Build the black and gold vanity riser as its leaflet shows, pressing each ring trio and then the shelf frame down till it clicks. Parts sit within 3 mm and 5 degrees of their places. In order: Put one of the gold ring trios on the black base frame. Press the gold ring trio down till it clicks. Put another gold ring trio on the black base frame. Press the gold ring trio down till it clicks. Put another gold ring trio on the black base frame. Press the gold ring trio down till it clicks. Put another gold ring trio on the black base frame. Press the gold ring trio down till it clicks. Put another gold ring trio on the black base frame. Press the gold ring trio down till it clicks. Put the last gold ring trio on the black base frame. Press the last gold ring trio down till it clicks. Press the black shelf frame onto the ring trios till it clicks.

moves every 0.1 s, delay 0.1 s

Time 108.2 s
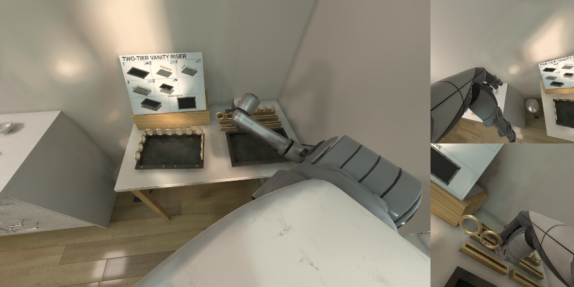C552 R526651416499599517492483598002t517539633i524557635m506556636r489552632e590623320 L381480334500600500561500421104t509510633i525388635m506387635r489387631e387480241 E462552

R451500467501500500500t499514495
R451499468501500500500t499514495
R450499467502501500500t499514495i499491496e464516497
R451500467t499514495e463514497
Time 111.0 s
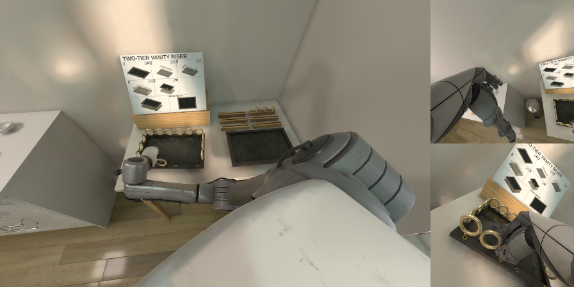C552 R427667352499599517498483599001t517539633i525557635m506556636r489552632e513638299 L381480334500600500561500421104t509510633i525388635m506387635r489387631e388480241 E462552

Rt497514495
R502499501t497514495
R503500501t497514495
Rt497514495
Rt497514495
Rt497514495
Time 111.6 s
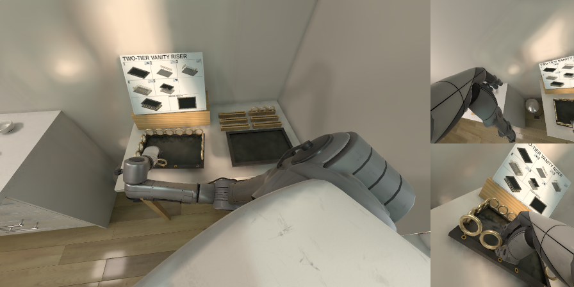C552 R427667352499599517498483599001t517539633i525557635m506556636r489552632e514639300 L381480334500600500561500421104t509510633i525388635m506387635r489387631e388480241 E462552

Rt497514495
R502499500501500499500t497514495
R502500499504500499500t497514495
R501500498506499499500t497514495
R501501498506499498500t497514495
R501501499506499498500t497514495
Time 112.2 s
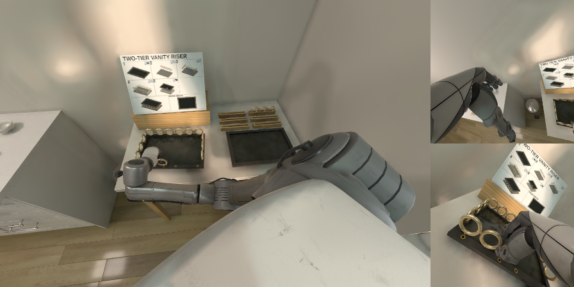C552 R428668352500598522497478598001t517539633i525557635m506556636r489552632e514639300 L381480334500600500561500421104t509510633i525388635m507387635r489387631e388480241 E462552

R501501499t497514496
Rt497513496
Rt497514495
R501500500t497514495
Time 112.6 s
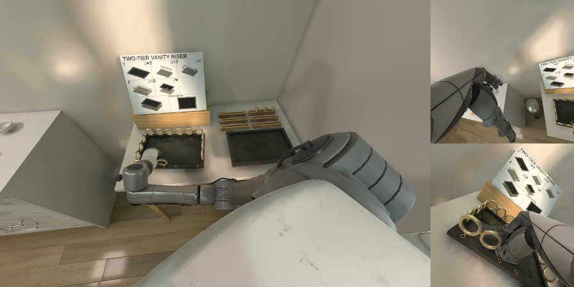C552 R428668352502596527496473596002t517539634i525557635m506556636r489552632e514639300 L381480334500600500561500421104t509510633i525388635m507387635r489387631e388480241 E462552

R501502500t497514495
R501503499t497514495
R502502499t497514495
R502502499t497514495
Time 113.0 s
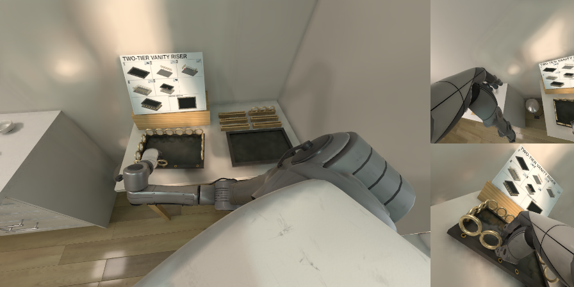C552 R428669352502596527496473596001t517539633i525557635m506556636r489552632e514639300 L381480334500600500561500421104t509510633i525388635m507387635r489387631e388480241 E462552

R501501500t497514495
Rt497514495
Rt497514495
Rt497514495
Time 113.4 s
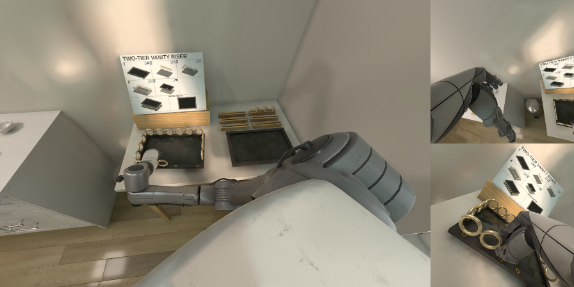C552 R428670352502596527496473596001t517539633i525557635m506556636r489552632e514639299 L381480334500600500561500421104t509510633i525388635m507387635r489387631e388480241 E462552

Rt498519492i497489495m500490494
R501501499t499528487i496484493m499488493
R501503499t499518493i498490496m499492496
Rt499504499i500498499m499498499
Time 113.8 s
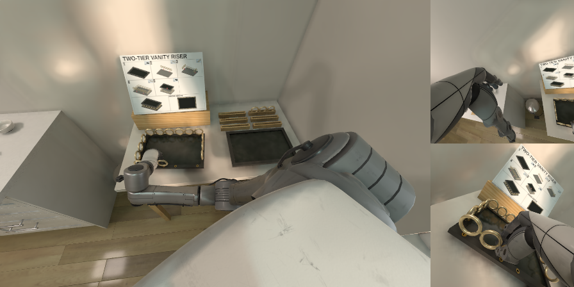C552 R428670352502596527496473596001t517540633i524557635m507556635r489552632e514639299 L381480334500600500561500421104t509510633i525388635m507387635r489387631e388480241 E462552

R502500500t500499501i501500500m501500500
Rt500499500i501500500m500501500r500501500
Rt500499500i501501500r500502500
Rt500499500m500501500r500502500
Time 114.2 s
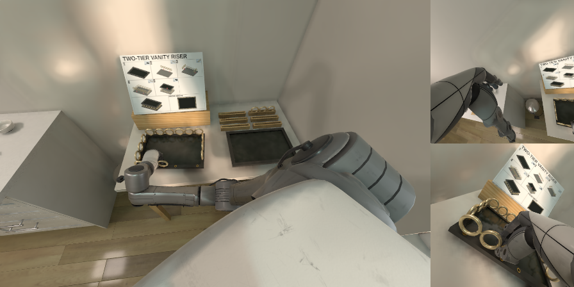C552 R428671352502596527496473596004t516538634i525559636m506558636r489552632e515639299 L381480334500600500561500421104t509510633i525388635m506387635r489387631e388480241 E462552

Rt499496500i500504500m500504500r500504500
Rt499494500i500507500m500508499r500508500
Rt499494500i500507500m500508499r500508500
Rt500498501r500509500
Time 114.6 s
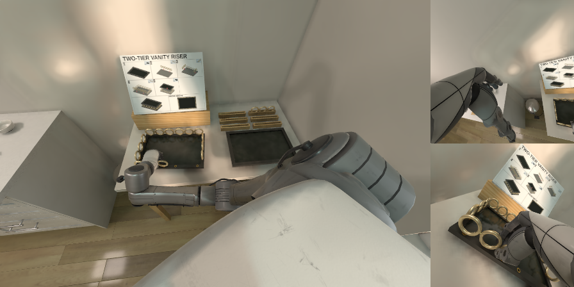C552 R428671352502596527496473596010t516535634i525561635m506561636r489555631e515639299 L381480334500600500561500421104t509510633i525388635m507387635r489387631e388480241 E462552

Rt500501500r500507500
Rt500502500r500505500
R499496499t500502500
R492489498e489494506
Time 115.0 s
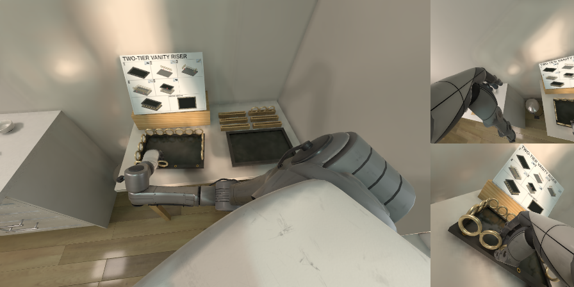C552 R428671352502596527496473596019t516532634i525567635m506567635r489567631e515639299 L381480334500600500561500421104t509510633i525388635m507387635r489387631e388480241 E462552

R485482497t500501500e484489513
R483480497e482488516
R487482497e484490511
R494489498
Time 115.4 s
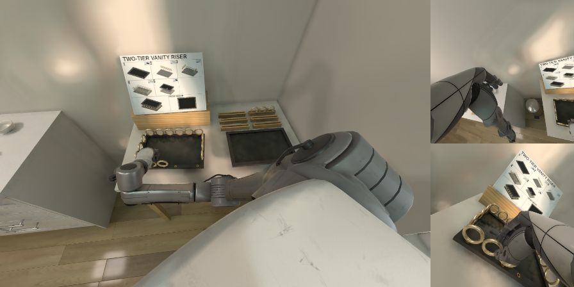C552 R422665351502596527496473596018t516534634i525567635m506567635r489568631e510636303 L381480334500600500561500421104t509510633i525388635m507387635r489387631e388480241 E462552

hold
hold
Rt500502500i500498500m500498500r500497500
Rt501504500i500495500m500495500r500495500
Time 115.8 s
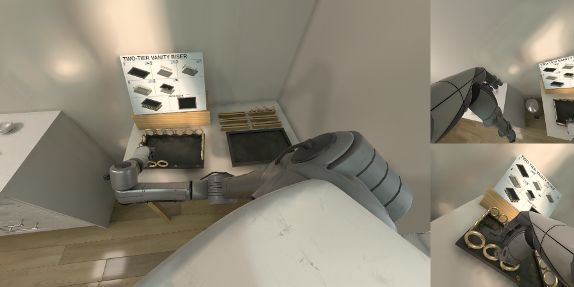C552 R421663351502596527496473596017t516534634i525567635m506567635r489568631e508635304 L381480334500600500561500421104t509510633i525388635m506387635r489387631e388480241 E462552

R501500500t501504500r500495500
Rt501504500i500495500m500495500r500495500
Rt501504500i500495500m500495500r500495500
Ri500495500m500495500r500495500
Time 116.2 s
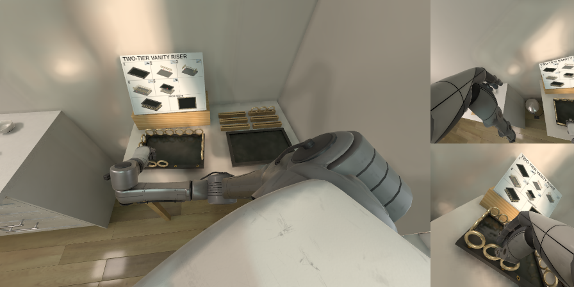C552 R421663351502596527496473596008t516538634i525562635m506562635r489562632e508635304 L381480334500600500561500421104t509510633i525388635m506387635r489387631e388480241 E462552

Rt501504500i499494500m500495500r500495500
Rt501504500m500496500
hold
Rt500506498i499494498m500498499r500497500
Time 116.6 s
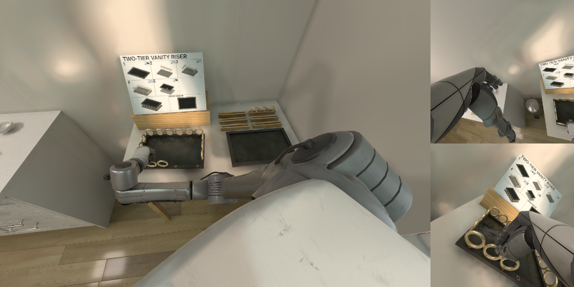C552 R421663351502596527496473596000t517542634i525556636m506557636r489556632e508635304 L381480334500600500561500421104t509510633i525388635m507387635r489387631e388480241 E462552

R501501500t500506498r500496500
R501502500t501507498i499494498m500496498
R501504499t500507498m500497499
R501506500t500507498
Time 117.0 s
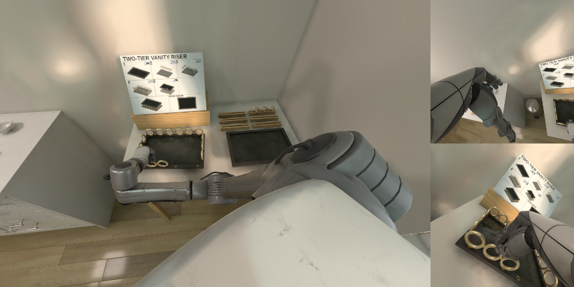C552 R420663351502596527496473596000t517543634i525554636m506556635r489552632e508635304 L381480334500600500561500421104t509510633i525388635m506387635r489387631e388480241 E462552

R501508500t500506498
R501509500t500506498m500496498
R501510501t500506498
hold
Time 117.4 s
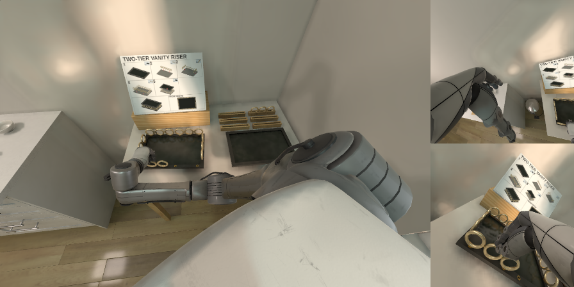C552 R420664351502596527496473596000t517544634i525554636m507557636r489551632e507635304 L381480334500600500561500421104t509510633i525388635m506387635r489387631e388480242 E462552

hold
R502500501
R503490501t500505499i499496499m500497499
R509478506t500502500i500499500m500499500
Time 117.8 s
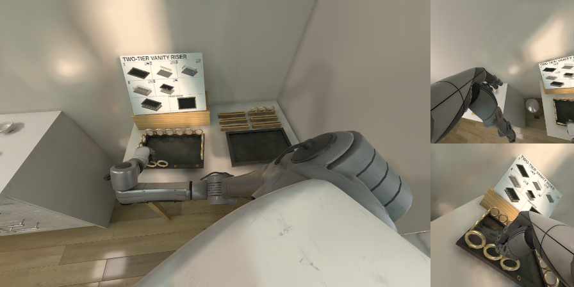C552 R420663351502596527496473596000t517543634i525554636m507557636r489551632e507635305 L381480335500600500561500421104t509510633i525388635m507387635r489387631e388480242 E462552

R518469511t500498500i500503500m500504501r500503500
R533478518499500500500t499495500i501510501m500507500r500511501e522503516
R544491525t499491500i501511501m500509500r500510500e534506518
R549499530499500500500t498489500i500511500m500510500r500512500e541506517
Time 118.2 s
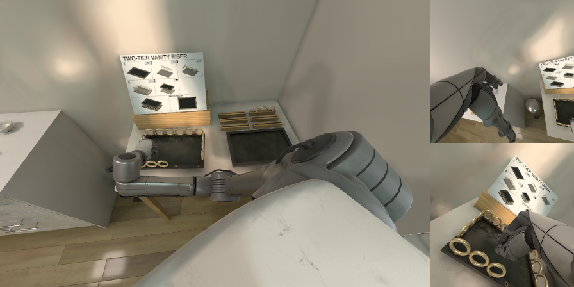C552 R425655354502596526496474596000t517543634i525556636m507557636r489553632e513636307 L381480334500600500561500421104t509510633i525388635m507387635r489387631e389480241 E462552

R548500531499499500500t498490500i499508499m500509500r500509499
R547500531t499495500r500509500
R548500531499500500500t500499500r500505500
R548500529e542499513
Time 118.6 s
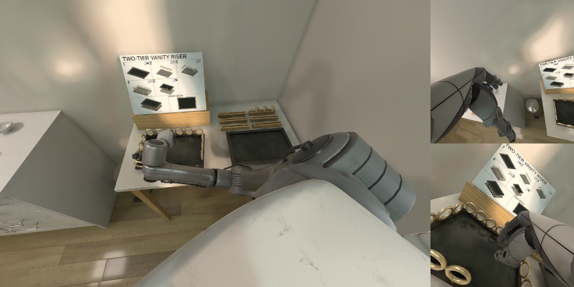C552 R444654366501597525494475597022t515530634i525569636m507569635r489568631e530638313 L381480334500600500561500421104t509510633i525388635m507387635r489387631e388480241 E462552

R548500529e542496513
R548500530500500500500e541495511
R548500530499499500500e540493509
R548500530e539492508
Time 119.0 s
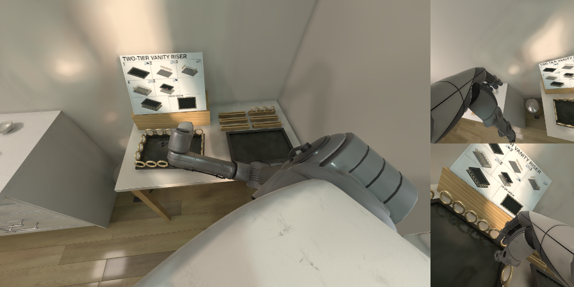C552 R464654379501597524494476597024t515530634i525570635m507570635r489571631e548637317 L381480334500600500561500421104t509510633i525388635m506387635r489387631e388480241 E462552

R547500530499500500500e538490508
R547499529e538489507
R548499529e537487506
R548500529499500500500e536486505
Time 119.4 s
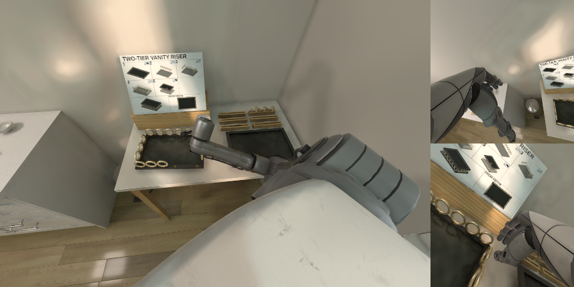C552 R484655392501598522493479597024t515531634i525570635m507570635r489571631e565633320 L381480334500600500561500421104t509510633i525388635m507387635r489387631e388480241 E462552

R547499530e534485505
R547499530499499501500e532484505
R547500529e531483504
R547500529e528482504
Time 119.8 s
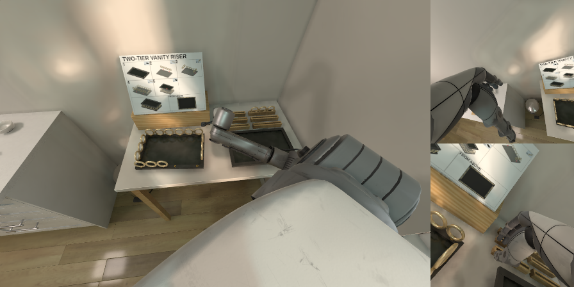C552 R506655407500598520493480598024t515531634i525570635m507570635r489571631e580627322 L381480334500600500561500421104t509510633i525388635m506387635r489387631e387480241 E462552

R547499529500500500500e526481505
R547499528
R547499528499500500500
R547499529
